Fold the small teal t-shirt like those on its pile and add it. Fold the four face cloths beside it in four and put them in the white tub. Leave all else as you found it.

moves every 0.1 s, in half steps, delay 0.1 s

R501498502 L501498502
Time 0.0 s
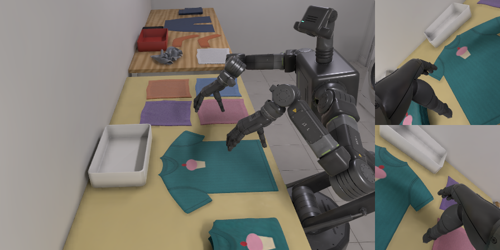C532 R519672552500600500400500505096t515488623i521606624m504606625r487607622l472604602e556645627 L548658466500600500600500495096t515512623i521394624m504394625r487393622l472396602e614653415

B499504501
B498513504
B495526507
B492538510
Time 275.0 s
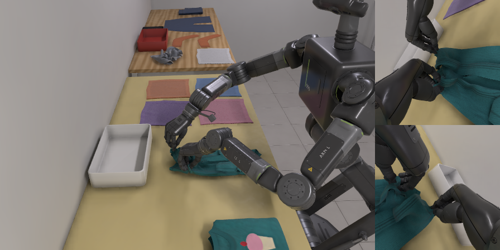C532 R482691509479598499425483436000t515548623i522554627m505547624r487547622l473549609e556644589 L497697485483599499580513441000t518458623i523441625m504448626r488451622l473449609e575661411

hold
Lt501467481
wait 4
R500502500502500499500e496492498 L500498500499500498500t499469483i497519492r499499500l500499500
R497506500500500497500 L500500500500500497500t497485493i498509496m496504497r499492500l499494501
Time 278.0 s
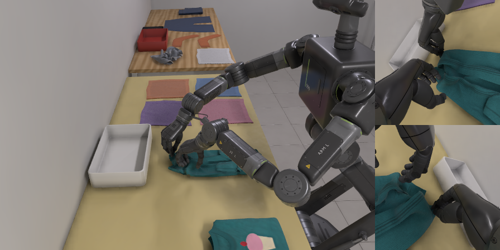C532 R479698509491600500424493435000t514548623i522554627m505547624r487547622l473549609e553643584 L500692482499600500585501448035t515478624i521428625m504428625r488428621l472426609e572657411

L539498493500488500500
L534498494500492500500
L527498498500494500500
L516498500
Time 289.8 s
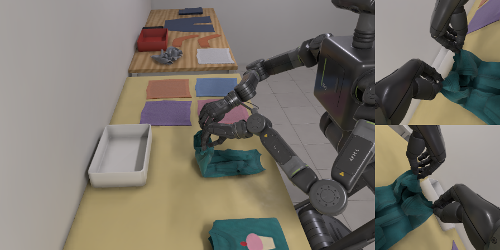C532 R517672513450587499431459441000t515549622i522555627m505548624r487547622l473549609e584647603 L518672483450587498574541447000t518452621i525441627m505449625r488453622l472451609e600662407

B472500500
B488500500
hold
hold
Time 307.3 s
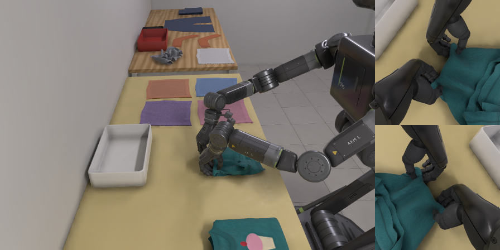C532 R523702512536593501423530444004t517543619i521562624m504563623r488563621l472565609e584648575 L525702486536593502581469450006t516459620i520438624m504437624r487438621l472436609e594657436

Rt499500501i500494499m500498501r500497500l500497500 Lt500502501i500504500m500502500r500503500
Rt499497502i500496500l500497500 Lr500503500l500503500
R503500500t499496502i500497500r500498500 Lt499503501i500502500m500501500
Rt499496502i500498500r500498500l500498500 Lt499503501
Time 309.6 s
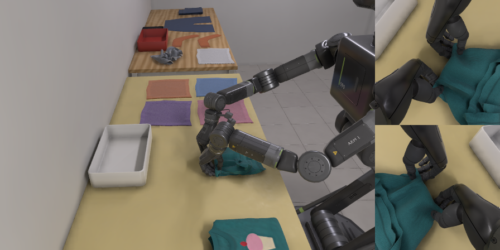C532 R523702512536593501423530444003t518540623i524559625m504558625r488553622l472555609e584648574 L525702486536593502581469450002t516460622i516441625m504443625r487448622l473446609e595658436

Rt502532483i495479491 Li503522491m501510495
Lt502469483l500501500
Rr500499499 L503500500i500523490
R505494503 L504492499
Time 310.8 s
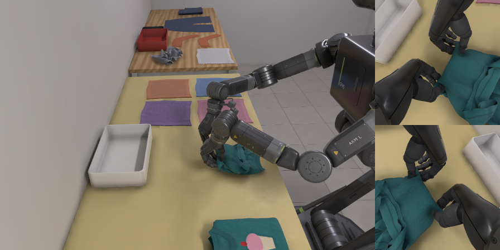C532 R525690513534594501422529444002t516541623i516559625m504557625r488552621l472554609e584645579 L526690485535594502581470450002t520459623i523441626m504444625r487449622l472447609e594656433

R504474505498500501500r500499500 L505474496
R503486503m500489495 L502486496500500500500
L502494496i501524490l500501500
Rl500499500
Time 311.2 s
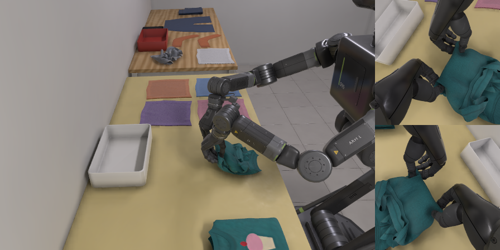C532 R525686513534594500422528444002t517541623i516559625m504557625r487552622l472554609e584644581 L526686485534594501582471450001t518459623i517440626m504445625r487449622l472447609e593654433

hold
hold
Lr500501500
hold
Ri504477491
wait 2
Rt504532483
R503496503 L503496497
R505482503501500504500 L506482498500500506500
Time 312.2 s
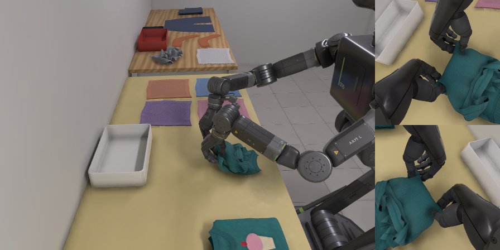C532 R525686513534594501422528444002t516541623i516559626m503556625r487551621l472553609e584644581 L526685485534594501582471450001t522459623i524441626m504445625r487450622l472448609e593654432

R510464502502500509500r500499500 L510464499499500508500
R511444501502500511500m501489495 L513446500499500511500
R513432500502500514500l500499500 L513432500499500514500
R510422499500500516500 L511424498499500517500
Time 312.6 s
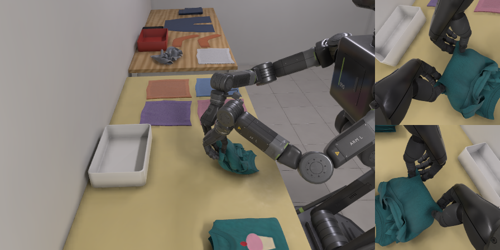C532 R527680513529596501421525444002t516541623i516560626m503557625r487551622l472553609e584643583 L528680485530596501583475450001t522459623i524441626m504445625r487450622l472448609e593654431

R508418501500500518500i504476490 L510420499500500518500
R506418500500500518500 L507418499498500520500
R503418500500500521500e490468516 L503418500500500521500
R500416500500500521500 L499418498498500523500t499468483
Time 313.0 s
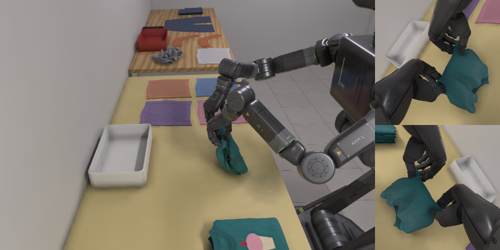C532 R528665513518598501418515444001t517542623i517560626m503557625r487551622l472552609e583638586 L529665485517598501586485450001t522459623i524441626m504445625r487450622l472448609e592652428

R496418501500500524500 L496420498498500523500
R492418499500500524500 L492418499498500523500
R489422499500500524500 L489420499500500521500m500510495
R487430500498500520500t502529485i502477491m501489495 L489428499500500521500t499468482
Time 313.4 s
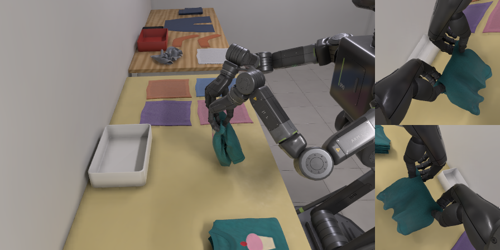C532 R526649513501600501417502444001t517542623i517560626m503557625r487551622l472552609e581632589 L527649485501600500587499451001t522458623i525440626m504445625r487450622l472448609e589647427

R487436500500500518500t503530484r500499500 L489438499500500518500
R489450499499500514500t502527486i503478491m501490495 L489450499500500516500i495525489
R492462499501500510500t503531484i504476491m502489495 L490464498499500511500l500501500
R496480501500500506500t503532483i503475490m502488495 L496480498
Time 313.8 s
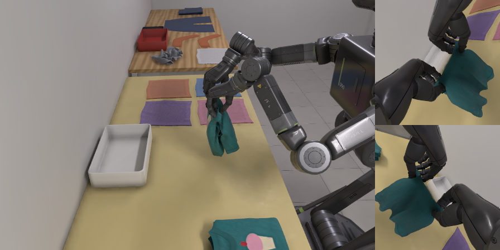C532 R523636513489599500418491444001t517542623i516560626m503557625r487551622l472552609e579627588 L524636485489599499587510451001t522458623i524440626m503445625r487450622l472448609e586642427

Rt502532482 L499490498
Rt500530484i497476490r500499500l500499500
Rt498523489i495481492m500490495r500498500
Rt497515494i497485495m500493497
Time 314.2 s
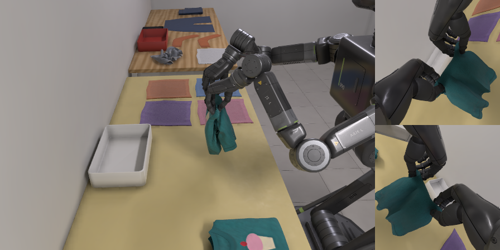C532 R522634513486599500418489444001t520542623i523560627m504556626r487550622l472552609e579626588 L523634485486599499586511451000t520458623i520439626m503446624r487450622l472449609e586640427

Rt499518492i503483494m500493496
Rt499522490i500481493m501492496
Rt499526488i500479492m501491496
Rt500529485i500477490m501490495
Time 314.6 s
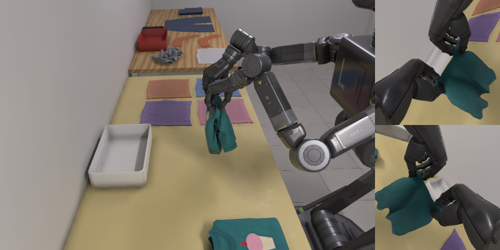C532 R522634513486599500418489444001t519541623i520560627m504556626r487549622l472551609e579626588 L523634485486599499586512451000t520458623i520439626m503446624r487450622l472449609e586640427

Rt501532482i499475489m501489494
hold
Rt498525488i495480492m500491495
Rt497517493i497484494m500493497
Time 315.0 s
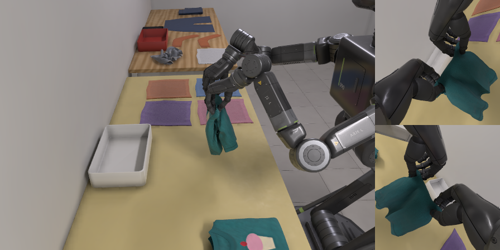C532 R522634513486599500418489444001t521542623i523560627m505556626r487549622l472551609e579626588 L523634485486599499586511451000t520458623i520439626m503446624r487450622l472449609e586640427

hold
Rt498520491i498482493m501492496
Rt499524489i498480493m500491496
Rt499528486i499478491m500490495
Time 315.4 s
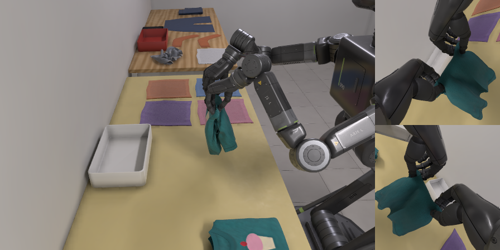C532 R522634513486599500418489444001t520541624i521560627m504556626r487549622l472551609e579626588 L523634485486599499586511451000t520458623i520439626m503446624r487450622l472449609e586640427

Rt500531484i499476490m501489495
Rt501534481i499474488m501488494
Rt499532483i494477490m501489494
Rt499533482m500488494l500499500
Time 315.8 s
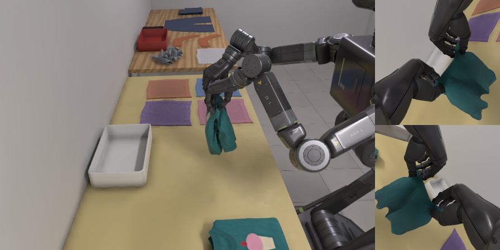C532 R522634513486599500418489444001t522541624i528558627m504556626r487549622l472551609e579626588 L523634485486599499586511451000t520458623i520439626m503446624r487450622l472449609e586640427

Rt500530485m501489495
Rt501532482i499475489m501489494
Rt502534481i499474489m502488494
hold
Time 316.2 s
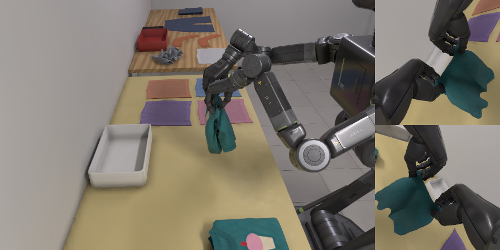C532 R522634513486599500418489444001t519542624i520560627m503555626r487549622l472550609e579626588 L523634485486599499586512451000t520458623i520439626m503446624r487450622l472449609e586640427

hold
hold
hold
hold
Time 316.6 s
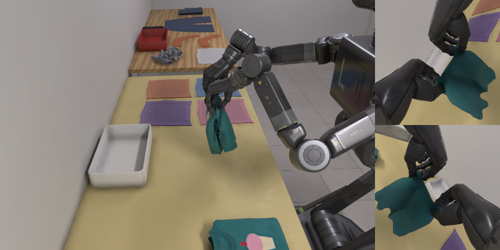C532 R522634513486599500418489444001t519542624i520560627m504555626r487549622l472550609e579626588 L523634485486599499586512451000t520458623i520439626m503446624r487450622l472449609e586640427

hold
hold
hold
hold
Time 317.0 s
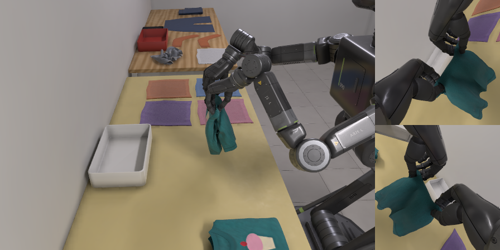C532 R522634513486599500418489444001t519542624i520560627m504555626r487549622l472550609e579626588 L523634485486599499586512451000t520458623i520439626m503446624r487450622l472449609e586640427

hold
hold
hold
hold
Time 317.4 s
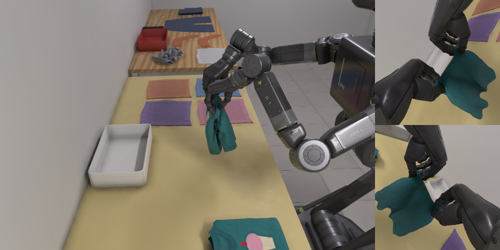C532 R522634513486599500418489444001t519542624i520560627m504555626r487549622l472550609e579626588 L523634485486599499586512451000t520458623i520439626m503446624r487450622l472449609e586640427

hold
hold
hold
hold
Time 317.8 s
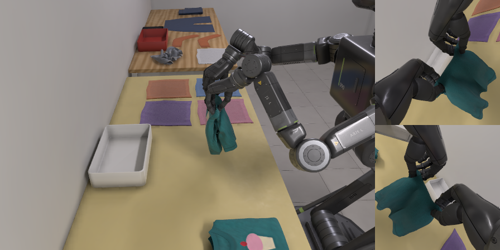C532 R522634513486599500418489444001t519542624i520560627m504555626r487549622l472550609e579626588 L523634485486599499586512451000t520458623i520439626m503446624r487450622l472449609e586640427

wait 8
R500494500500500506500 L500496500500500506500
R497492500500500513500 L497494500500500513500
R494492500500500518500 L494494500500500518500
R492492499500500521500 L493492498500500521500
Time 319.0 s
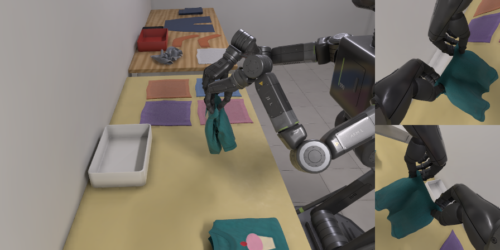C532 R521633513481598500419484444001t519542624i520560627m504555626r487549622l472550609e579626589 L522633485481598499585516451000t520458623i520439626m503446624r487450622l472449609e586641427

R490492501500500524500 L490492498500500524500
R489490499499500527500 L492490499499500527500
R490490498499500527500 L490492501499500527500
R490490498499500527500 L490492501499500527500
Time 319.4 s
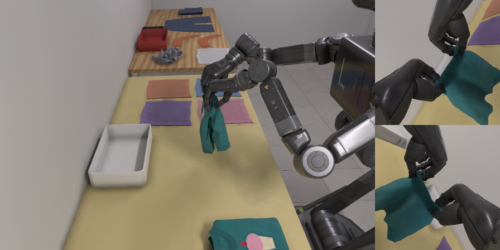C532 R518632512465594499423470444000t519542624i520560627m504555626r487549622l472550609e581629591 L519632485465594499581530450000t520457623i520439627m503446624r487450622l472449609e588644424

R492492499499500527500t501531483i499475489m501489494 L490492498499500527500
R490492501499500527500t500523489i500479492m500491496 L490492498499500527500m502510496
R490492501499500527500t498515494i499484495m500493497 L490492501499500527500
R489492499499500527500e512514511 L490492501499500527500
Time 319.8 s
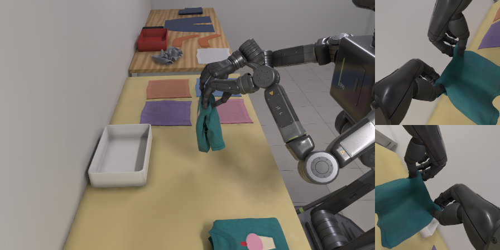C532 R515630512448586499429457444001t520542624i524560627m504556626r487549622l472550609e583632593 L516630485448585498574544450000t520457623i520439627m504445625r487450622l472449609e591648422

R490492498499500527500 L490492501499500527500i499527489r500501500
R490492498499500527500i499484494 L489492499499500527500
R492494499498500525500r500499500 L489494499500500524500
R490494501498500523500 L492494499500500521500m500511494
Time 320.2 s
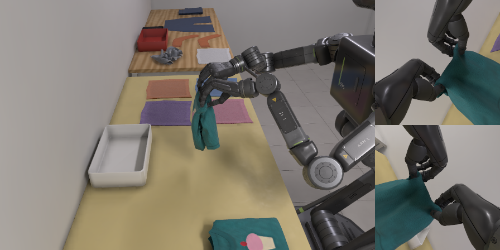C532 R512629512434575498438444445001t519541624i521559627m503556626r487549622l472550609e585635594 L513629485434575498565557450000t521457623i522439627m505445626r487451622l472449609e595651421

R493494501499500517500 L494494500499500517500t499468482
R497496500499500511500 L497496500498500513500
hold
R502496499500500503500
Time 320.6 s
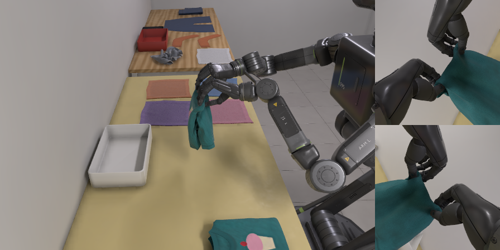C532 R510628512426567498445437445001t519541624i522559627m503556627r487548622l472550609e587639595 L511628485426567497559563449000t521457623i522439627m505445626r487451622l472449609e597654420

L503496500501500502500
hold
hold
hold
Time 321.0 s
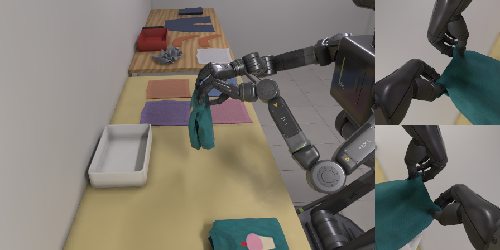C532 R510628512426567498445437445001t519541624i522559627m503556627r487548622l472550609e587639595 L511628485425567497558563449000t521457623i522439627m505445626r487451622l472449609e597655420

hold
hold
hold
hold
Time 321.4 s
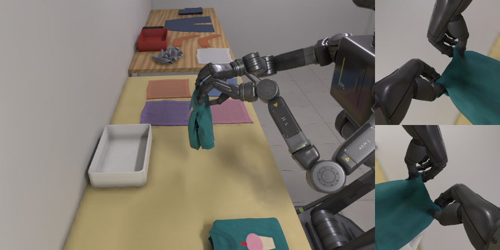C532 R510628512426567498445437445001t519541624i522559627m503556627r487548622l472550609e587639595 L511628485426567497559563449000t521457623i522439627m505445626r487451622l472449609e597655420

hold
hold
hold
hold
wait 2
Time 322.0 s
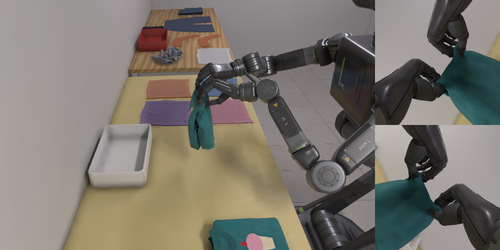C532 R510628512426567498445437445001t519541624i522559627m503556627r487548622l472550609e587639595 L511628485426567497559563449000t521457623i522439627m505445626r487451622l472449609e597655420

hold
hold
B500504500
B500511500
B500521500
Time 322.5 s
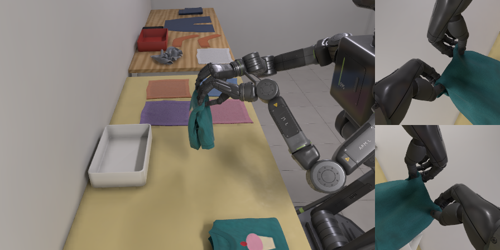C532 R510628512426567497445437445001t519541624i522559627m503556627r487548622l472550609e587639594 L511628485426567497559563449000t521457623i522439627m505445626r487451622l472449609e597655420

B500530500
B500538500
B500545500
B500551500
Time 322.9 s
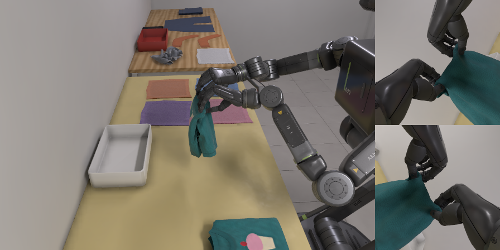C532 R510628497426567497445437445001t519541624i522559627m503556627r487548622l472550609e587639582 L511628471426567497559563449000t521457623i522439627m505445626r487451622l472449609e598655408

B500557500
B500561500
B500565500
B500567500
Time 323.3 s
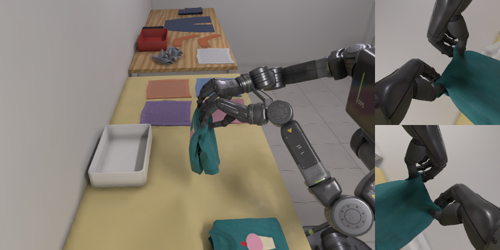C532 R511628473426567497445437445001t519541624i522559627m503556627r487548622l472550609e588639559 L512628446426567497559563449000t521457623i522439627m505445626r487451622l472449609e599655384

B500567500
B500568500
B500565500
B500562500
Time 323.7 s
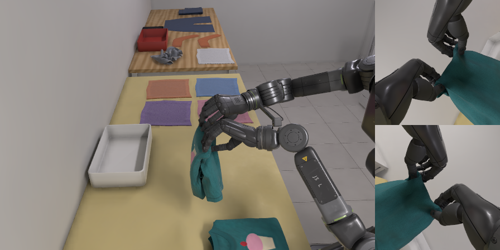C532 R512628443426567498445437445001t519541624i522559627m503556627r487548622l472550609e589639530 L513628417426567497559563449000t521457623i522439627m505445626r487451622l472449609e599655355

B500558500
B500553500
B500547500
B500541500
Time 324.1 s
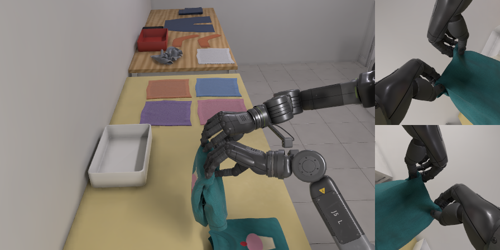C532 R513628419426567498445437445001t519541624i522559627m503556627r487548622l472550609e590639504 L514628392426567497558563449000t521457623i522439627m505445626r487451622l472449609e600655330

B500533500
B500524500
B500515500
B500506500
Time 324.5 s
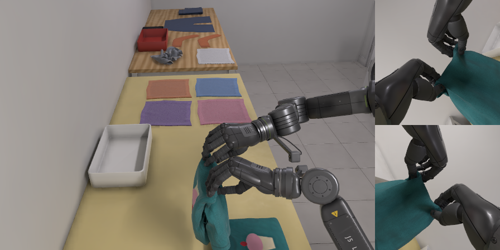C532 R513628405426567498445437445001t519541624i522559627m503556627r487548622l472550609e591639490 L515628379426567497558563449000t521457623i522439627m505445626r487451622l472449609e601655315

hold
hold
hold
hold
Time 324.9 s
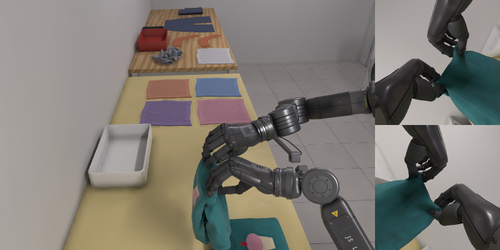C532 R513628406426567498445437445001t519541624i522559627m503556627r487548622l472550609e591639488 L515628379426567497558563449000t521457623i522439627m505445626r487451622l472449609e601655314

hold
hold
hold
hold
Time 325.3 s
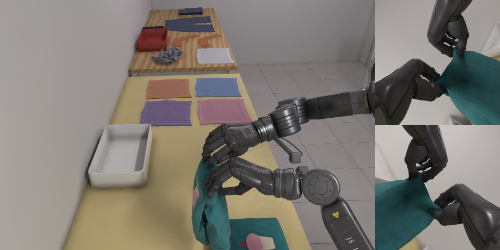C532 R513628405426567498445437445001t519541624i522559627m503556627r487548622l472550609e591639488 L515628379426567497559563449000t521457623i522439627m505445626r487451622l472449609e601655314

hold
hold
hold
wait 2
Le495486485
